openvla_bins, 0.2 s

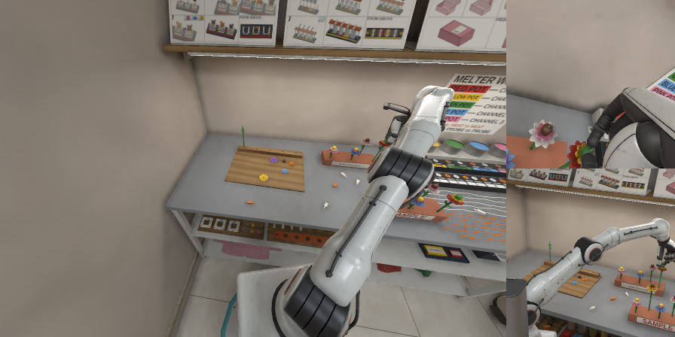R 676 -139 851, 0 71 70, 56 -58 59, 3, tips 24 48 155, 26 81 157, 9 64 89, -14 61 79, -31 60 72. Base. Camera 689, 0 -71 -71

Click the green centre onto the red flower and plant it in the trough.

128 130 131 128 128 128 0 128 129 127 129 127 127 128 128 128 128 128 128 128 128 128 128 128 128
